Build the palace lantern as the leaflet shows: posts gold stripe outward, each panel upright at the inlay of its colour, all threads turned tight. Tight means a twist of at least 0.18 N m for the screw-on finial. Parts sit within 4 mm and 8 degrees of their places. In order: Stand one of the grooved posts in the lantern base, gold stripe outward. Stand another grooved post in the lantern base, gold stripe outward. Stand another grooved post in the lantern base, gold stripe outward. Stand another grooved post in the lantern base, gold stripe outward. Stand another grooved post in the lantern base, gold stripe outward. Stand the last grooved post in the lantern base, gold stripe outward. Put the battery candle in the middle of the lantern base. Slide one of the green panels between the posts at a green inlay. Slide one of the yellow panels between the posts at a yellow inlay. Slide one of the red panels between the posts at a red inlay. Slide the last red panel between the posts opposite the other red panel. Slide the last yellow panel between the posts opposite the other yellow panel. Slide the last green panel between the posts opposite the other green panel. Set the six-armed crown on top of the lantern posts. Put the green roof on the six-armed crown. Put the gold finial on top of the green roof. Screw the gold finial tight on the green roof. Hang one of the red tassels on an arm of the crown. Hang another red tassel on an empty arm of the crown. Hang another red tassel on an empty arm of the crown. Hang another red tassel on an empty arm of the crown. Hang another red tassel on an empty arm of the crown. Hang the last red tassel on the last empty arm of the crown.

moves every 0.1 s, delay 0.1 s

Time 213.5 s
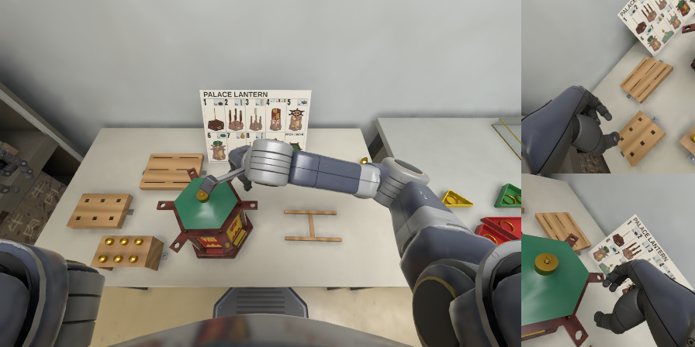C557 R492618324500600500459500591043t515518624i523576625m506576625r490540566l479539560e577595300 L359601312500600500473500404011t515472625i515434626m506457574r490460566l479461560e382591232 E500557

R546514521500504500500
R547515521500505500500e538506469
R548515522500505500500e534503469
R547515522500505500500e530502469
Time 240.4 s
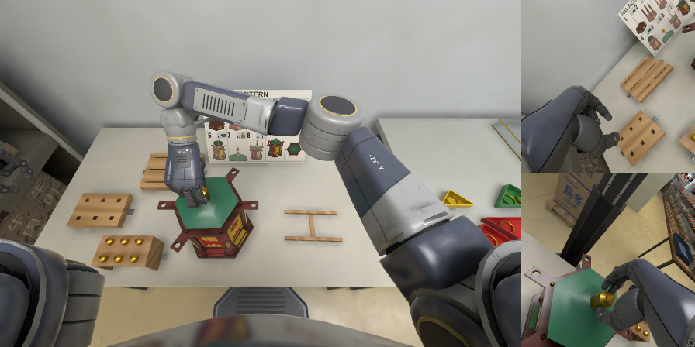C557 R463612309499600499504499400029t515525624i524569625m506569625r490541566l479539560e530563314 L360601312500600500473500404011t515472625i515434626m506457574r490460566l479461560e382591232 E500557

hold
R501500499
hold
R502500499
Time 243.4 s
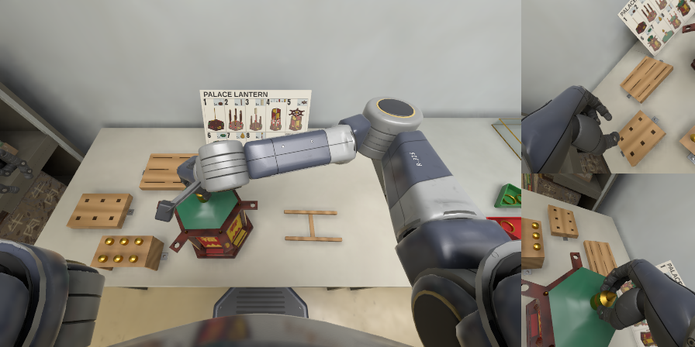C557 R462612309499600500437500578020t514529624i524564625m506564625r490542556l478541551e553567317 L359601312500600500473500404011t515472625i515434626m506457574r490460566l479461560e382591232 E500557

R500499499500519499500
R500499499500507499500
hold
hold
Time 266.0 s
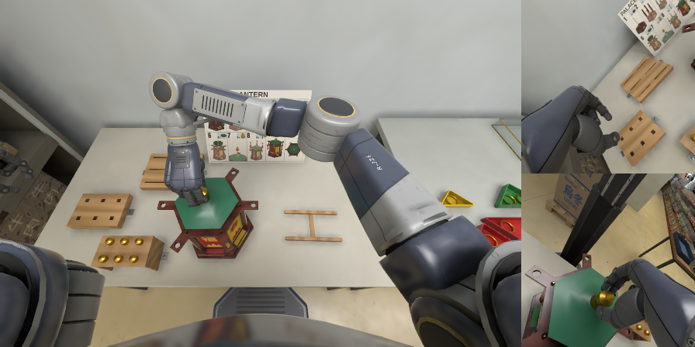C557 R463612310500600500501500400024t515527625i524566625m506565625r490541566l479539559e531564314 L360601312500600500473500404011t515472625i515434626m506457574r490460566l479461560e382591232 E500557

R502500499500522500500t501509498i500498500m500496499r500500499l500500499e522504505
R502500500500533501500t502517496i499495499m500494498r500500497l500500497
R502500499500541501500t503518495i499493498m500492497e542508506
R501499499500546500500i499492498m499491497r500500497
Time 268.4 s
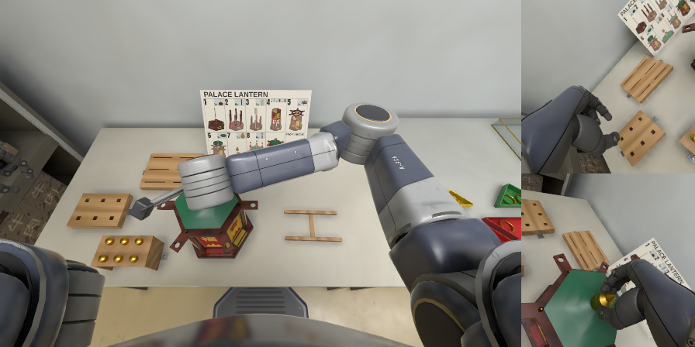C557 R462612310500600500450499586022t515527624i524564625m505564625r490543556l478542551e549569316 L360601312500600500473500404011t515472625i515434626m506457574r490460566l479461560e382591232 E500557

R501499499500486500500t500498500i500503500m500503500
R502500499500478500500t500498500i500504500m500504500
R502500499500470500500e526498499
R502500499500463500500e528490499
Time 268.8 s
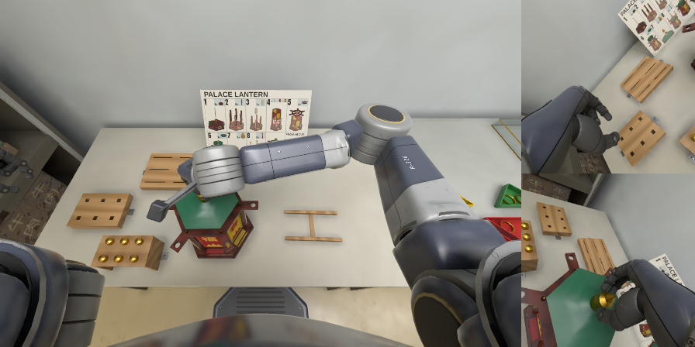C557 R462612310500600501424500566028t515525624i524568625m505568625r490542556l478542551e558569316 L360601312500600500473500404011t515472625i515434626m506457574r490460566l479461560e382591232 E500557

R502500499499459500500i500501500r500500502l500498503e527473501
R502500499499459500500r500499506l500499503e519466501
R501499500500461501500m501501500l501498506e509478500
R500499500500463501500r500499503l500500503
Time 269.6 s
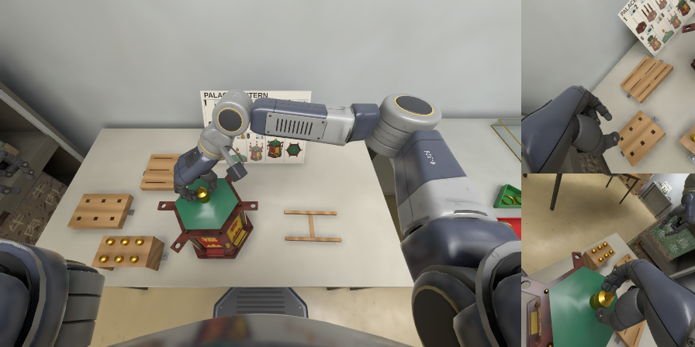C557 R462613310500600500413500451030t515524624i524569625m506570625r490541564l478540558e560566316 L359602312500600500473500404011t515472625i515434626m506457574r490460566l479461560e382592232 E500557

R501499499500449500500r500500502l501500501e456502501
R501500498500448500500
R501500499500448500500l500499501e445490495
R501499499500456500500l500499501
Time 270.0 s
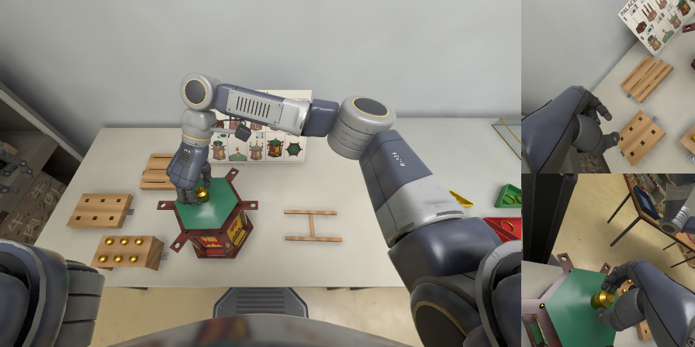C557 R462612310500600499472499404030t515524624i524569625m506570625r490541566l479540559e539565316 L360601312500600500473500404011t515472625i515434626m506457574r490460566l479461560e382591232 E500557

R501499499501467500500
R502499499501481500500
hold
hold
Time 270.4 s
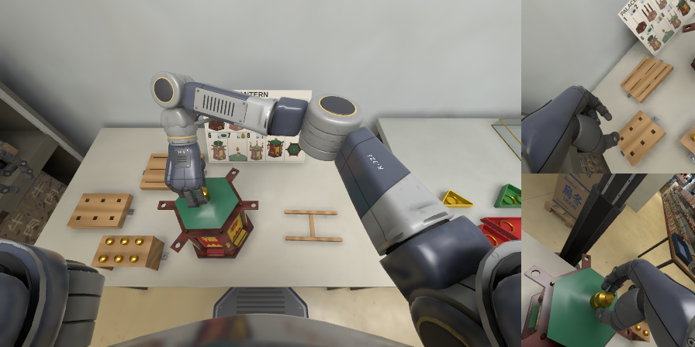C557 R463612310499600499504499400030t515524624i524569625m506570625r490541566l478539560e530563314 L360601312500600500473500404011t515472625i515434626m506457574r490460566l479461560e383591232 E500557

R502500499
hold
Rt500503500i499498500m500498500
Rt500505500i499495500m500495500
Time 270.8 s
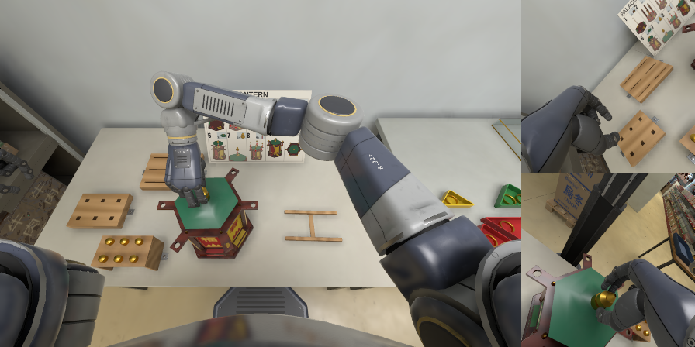C557 R463612310500600500504500400029t515525624i524569625m506569625r490541566l478539560e530563314 L360601312500600500473500404011t515472625i515434626m506457574r490460566l479461560e382591232 E500557

R501500498t500505500
R501500498501502500500t500504500i500496500m500495500
R501499498500506500500t501506498i500499499m500499499l501500499
R501499498500515500500t501512497i499496499m500497498r500500497l501500497
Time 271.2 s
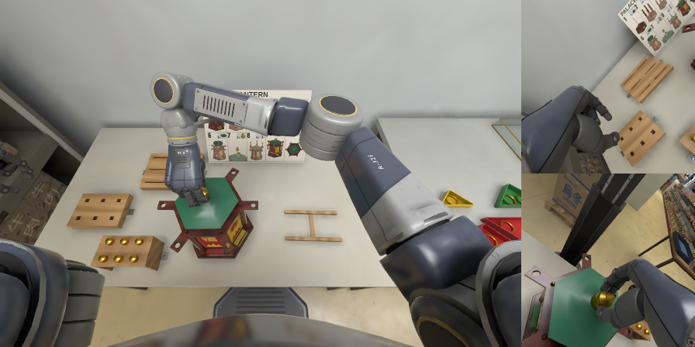C557 R462612309500600500496500400023t514527624i524565625m506565625r490541566l479539559e531563314 L360601312500600500473500404011t515472625i515434626m506457574r490460566l479461560e382591232 E500557

R501500499500526500500t502518495i499494498m499494497e525504506
R501499498500536500500t502517495r500500497
R501499498500544500500t502517495i499492498m500493498r500500497l501500497e544507505
R501499498500547501500
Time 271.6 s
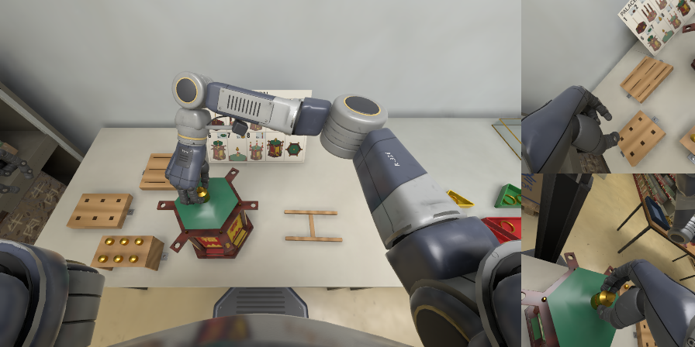C557 R462612309501600500449501414020t515529624i524565625m506565625r490540562l479539556e546566316 L360601311500600500473500404011t515472625i515434626m506457574r490460566l479461560e382591232 E500557

R501499498500547501500r500500497e542498501
R500499498500546501500r500501497l500500498
R500499499500545500500
R500499499500543500500e521479499
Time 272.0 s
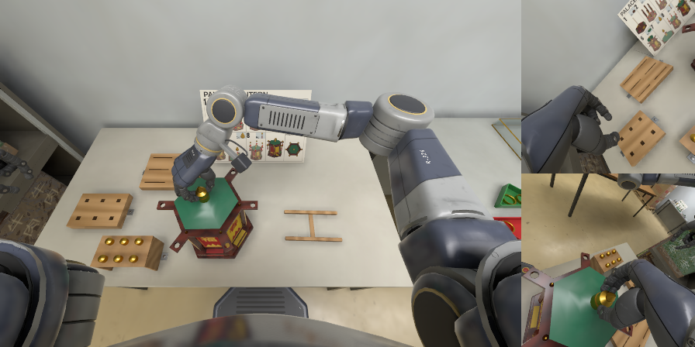C557 R462612309501600500406501467020t514529624i524564625m507565625r490541559l479539553e563563316 L359601311500600500473500404011t515472625i515434626m506457574r490460566l479461560e382591232 E500557

R500499499500539501500r500501498l500501498
R500499498500537501500e504486501
R500499498500538500500e495512500
R500499499500539500500t503517495r499501499l500501499e489529500
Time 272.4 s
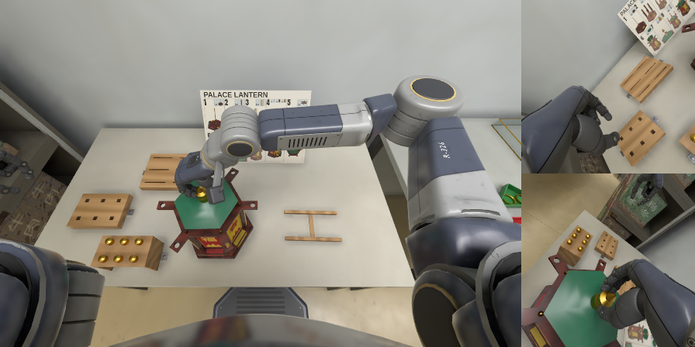C557 R462613309501600500405500531020t514529624i524564625m507565625r490542557l479540551e565560316 L359601312500600500473500404011t515472625i515434626m506457574r490460566l479461560e382592232 E500557

R500499499500542500500
R501499499500546500500
R500499499500542500500
R500499499500533500500
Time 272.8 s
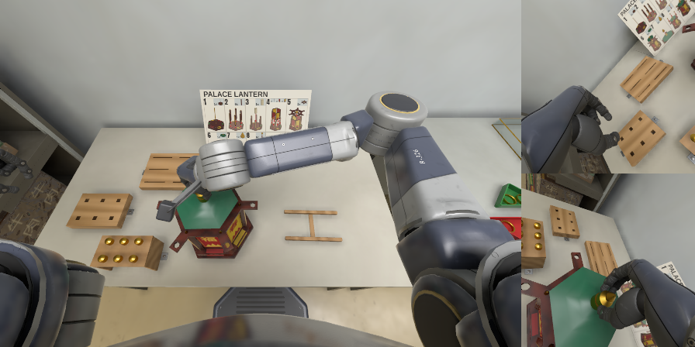C557 R462612309499600500436500577020t514529624i524564625m507565625r489543556l478541551e554565317 L359601312500600500473500404011t515472625i515434626m506457574r490460566l479461560e382591232 E500557

R501498499500520499500
R501498499500508499500
hold
hold
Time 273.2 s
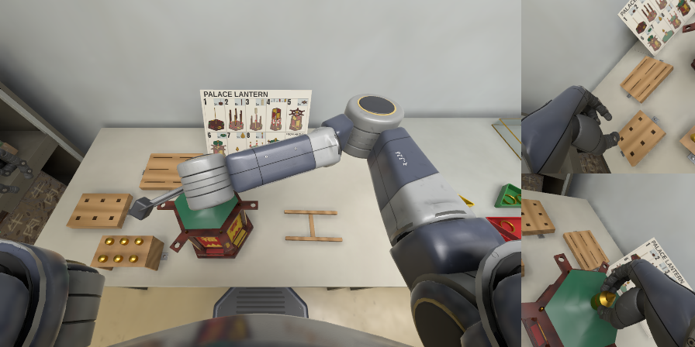C557 R462612309500600500451500587020t514529624i524564625m507565625r489543556l478541551e549565317 L360601312500600500473500404011t515472625i515434626m506457574r490460566l479461560e382591232 E500557

R501499499500499500500t503511497i499495498m500495498l500501500
R501499499500496500500t501503500i500499500m500499500l500501500
R501499499500490500500t500499500i500501500m500501500l500499500
R501499499500483500500t499498500i500502500m500503500l500499500e515497500
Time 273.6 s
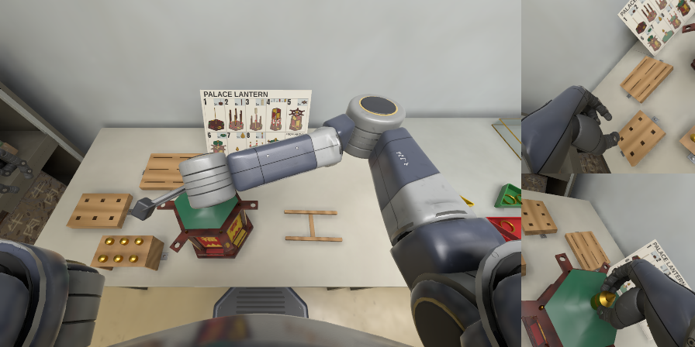C557 R462612309500600500444500583023t514528625i524565625m507565625r489543556l478542551e551566317 L360601312500600500473500404011t515472625i515434626m506457574r490460566l479461560e382591232 E500557

R501499499500475500500t499497500i500504500m500504500
R501499499500467500500
R502500499500462500500i500502500e529490499
R502500500500460500500t500499500r500500502l501500501
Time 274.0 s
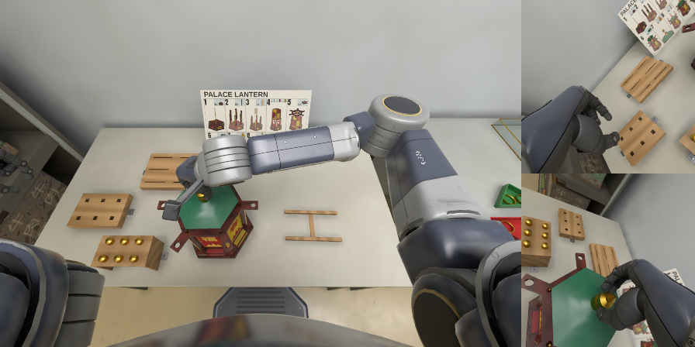C557 R462612309501600500412500548029t514525625i524569625m507569625r489543556l478541551e562563317 L360601312500600500473500404011t515472625i515434626m506457574r490460566l479461560e382591232 E500557

R501499500500460500500t501499500r500499504l501499505
R501499499500461501500l501499504
R501499499500461501500i500501500r501497504
R501500500500459500500r501498504l501499503
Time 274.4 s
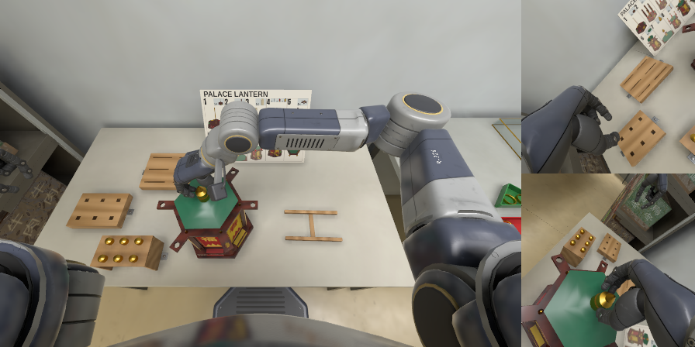C557 R462612309500600500400500490030t514524625i524569625m507569625r490541561l478540555e565565316 L359601312500600500473500404011t515472625i515434626m506457574r490460566l479461560e382591232 E500557

R501500499500457500500e478510501
R501500498500455500500r500500502l501499503
R501500499500451500500r500500502
R502500498500448500500e452498500
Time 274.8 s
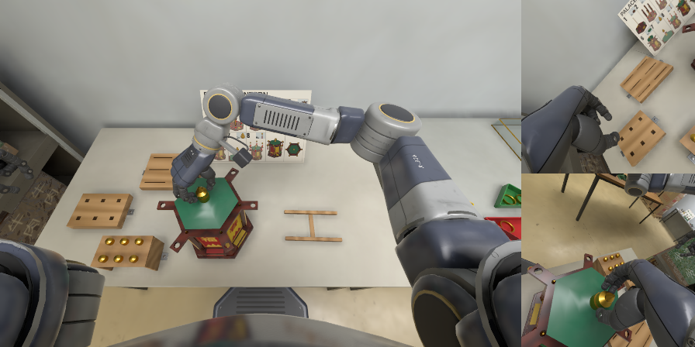C557 R462612310500600500430500429030t515524625i524569625m507569625r490540564l479538558e553570316 L359601312500600500473500404011t515472625i515434626m506457574r490460566l479461560e382591232 E500557

R502500498500447500500r500500502l500501501e449486498
R501499499500451500500
R501499499500462500500e458487493
R501499499501474500500
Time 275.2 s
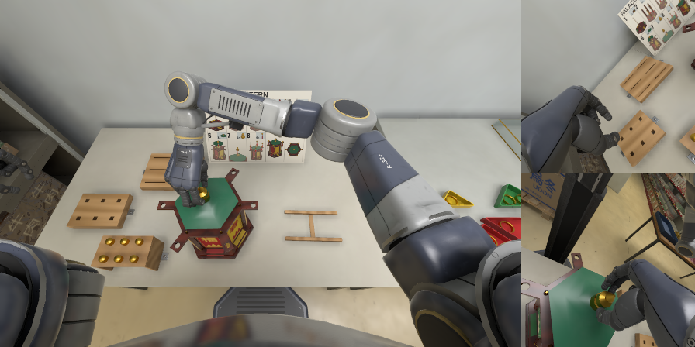C557 R462612309499600499493499400030t515524625i524569625m507569625r490540566l479539559e533565315 L360602312500600500473500404011t515472625i515434626m506457574r490460566l479461560e383591232 E500557

R502499499501488500500
R502500499501497499500
hold
hold
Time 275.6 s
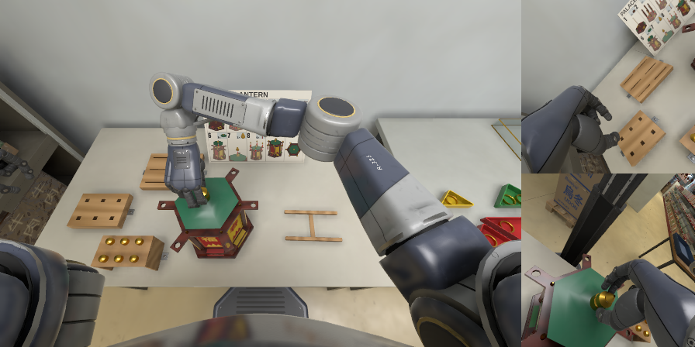C557 R462612309500600500504500400030t515524625i524569625m507569625r490540566l479539559e529564314 L360601312500600500473500404011t515472625i515434626m506457574r490460566l479461560e382591232 E500557

Rt500506500i500495500m500495500
hold
R502499499500503500500t500506500i500495500m500495500
R502499499500507500500t501503499i499500500m500499499
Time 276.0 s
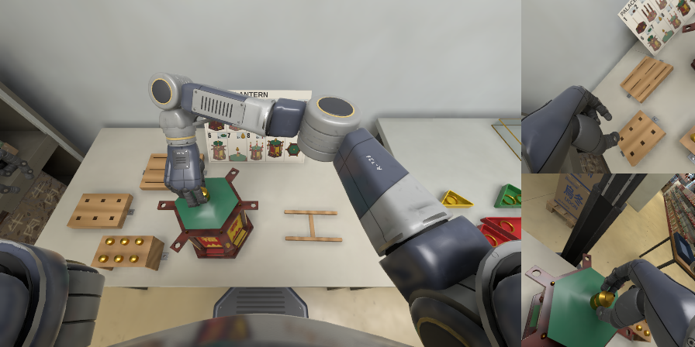C557 R462612309500600500502500400023t514527625i524566625m507565626r490540566l479539559e530564314 L360602312500600500473500404011t515472625i515434626m506457574r490460566l479461560e382591232 E500557

R502500499500518501500t501509497i499497499m500497498r500501498l500500499
R502500499500529501500t502515495i499494498m499494497r500500497l500500497e530506507
R502499499500540500500t503518495i499493498m499493498
R502499499500548500500i499492498m499492497r500500497e547506505
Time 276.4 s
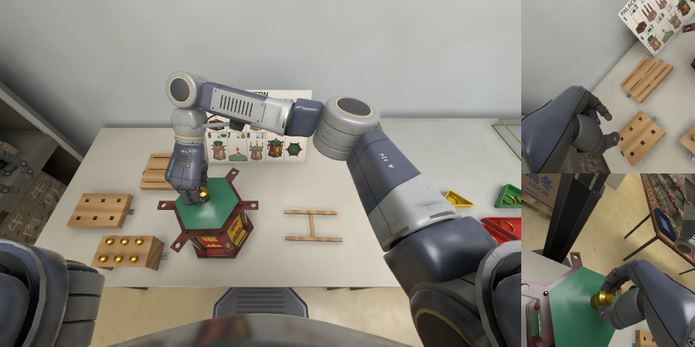C557 R462612310500600500461500408021t513529624i523565625m506565625r491540564l479539557e543566316 L360601312500600500473500404011t515472625i515434626m506457574r490460566l479461560e382591232 E500557

R502499498500552500500r500500497l501501498
R502499498500552501500l501501498e544497500
R501498498500545501500r500500497l501501498
R501498498500538501500l500500498
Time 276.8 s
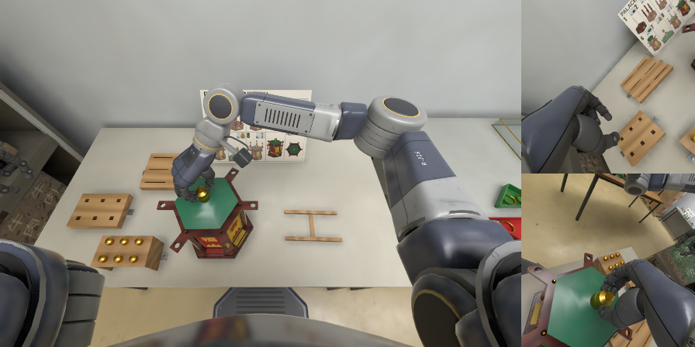C557 R462612310501600500409501458020t512530624i524565625m505564625r491540561l479540555e561565316 L360601311500600500473500404011t515472625i515434626m506457574r490460566l479461560e382591232 E500557

R500498498500535501500t506516496r499500497l500500498
R500498498500535501500t506513496i499493498m500494498r499501497l500500498e510479500
R500498498500535501500t506512497i499494498m501496499l500501498
R500499498500534500500t507514496i499493498m500495499
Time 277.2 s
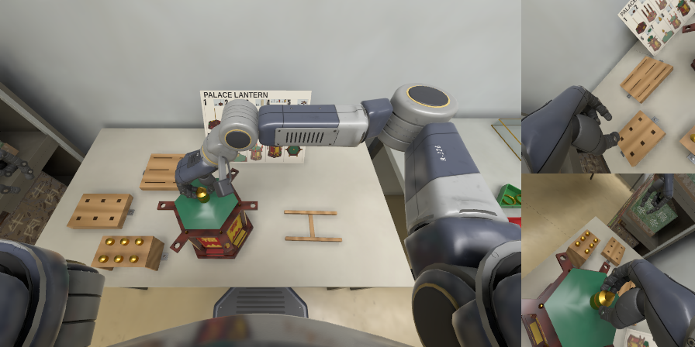C557 R462613310500600500401500510020t512529624i524565625m506564625r490540557l479541552e566558316 L359602312500600500473500404011t515472625i515434626m506457574r490460566l479461560e382592232 E500557

R500499498500534500500t508516495m500494498r500502499l500501499e488487503
R501499499501535500500t508517495i498493498
R500499499501535500500m500493497e477495503
R500499499500535500500r500501499
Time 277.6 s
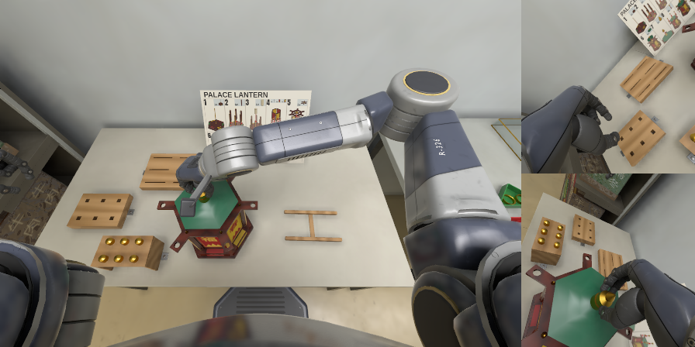C557 R462612309500600500418500558020t511530624i524564625m506564625r490542556l478542551e560554317 L359601312500600500473500404011t515472625i515434626m506457574r490460566l479461560e382591232 E500557

R501499500500535500500
R500499498500532500500t510517495e466500500
R499498498501521499500
Rt514517495i498492497
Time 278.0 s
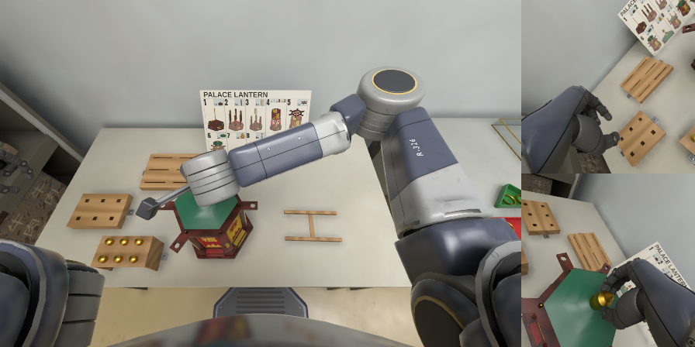C557 R463613310500600500451500587018t509530623i523564625m506562624r490543556l478542551e548554318 L359602312500600500473500404011t515472625i515434626m506457574r490460566l479461560e382591232 E500557

R499499497
hold
Rt511513497i499494499m500498500
Rt503504499i500498499m500499500
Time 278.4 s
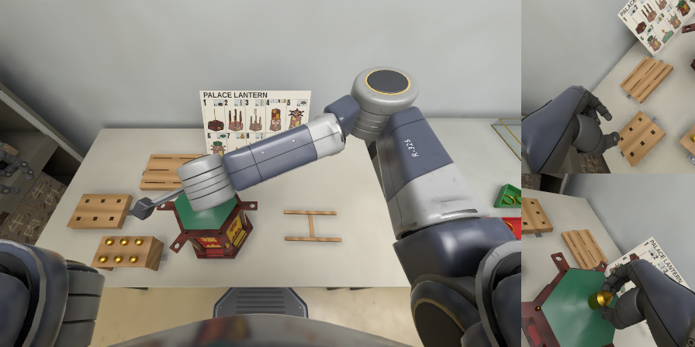C557 R463613310500600501451500587017t510531624i523565625m506561624r490543556l478542551e547554317 L359602311500600500473500404011t515472625i515434626m506457574r490460566l479461560e382592232 E500557

Rt499499500i500501500m500501500
Rt500498500i500502500m500503500
Rt501497500i500503500m500504500
Rt502497500i500504500m500504500
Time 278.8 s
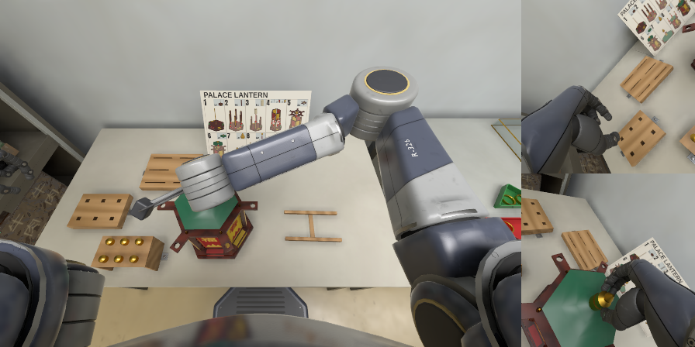C557 R462613310500600501451499587024t508527624i523567625m506564624r490543556l478542551e548554318 L359602312500600500473500404011t515472625i515434626m506457574r490460566l479461560e382591232 E500557

Ri500501500
hold
R502500500500497500500t502498500m500501500r500499502l500499501
R502500499500479500500t503498501i500501501m500502501r500497503l501497503
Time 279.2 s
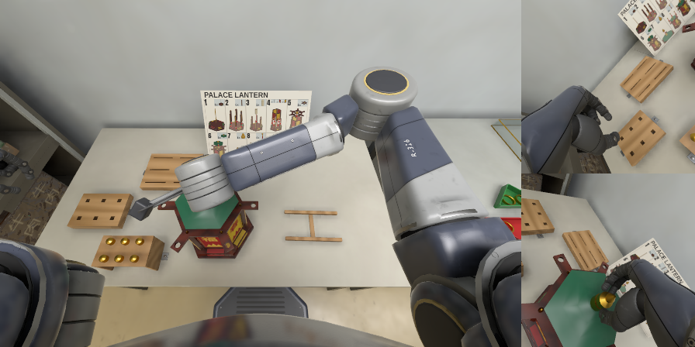C557 R462613310500600500450500586027t510525624i523568625m506567624r490542556l478541551e548554318 L360602312500600500473500404011t515472625i515434626m506457574r490460566l479461560e382592232 E500557

R502500499500460500500t504499501m500503501r500498506l501498505e538498500 Le499500501
R502499499500456500500r500499504e537492498 Le499500500
R502499499500459500500t503500500r500500503l500500502e527490497
R501498500500468501500r500500502l500500502
